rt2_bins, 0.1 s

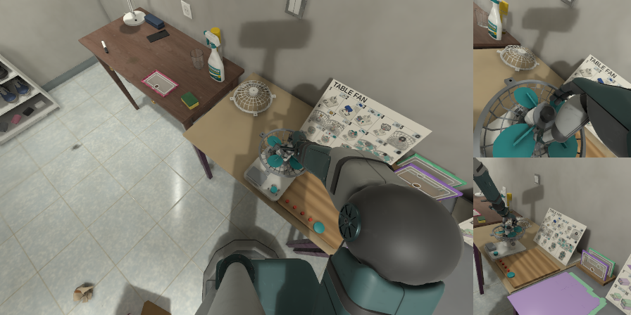R 150 600 190, -19 9 -98, 44 90 0, 69, tips 15 5 124, 21 88 125, 4 89 125. Base. Head 90 65. Camera -60 234 884, 0 42 -91, 100 0 0

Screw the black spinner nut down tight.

0 127 128 132 126 124 135 73 128 128 128 128 128 128 128 128 128 128 128 128 128 128
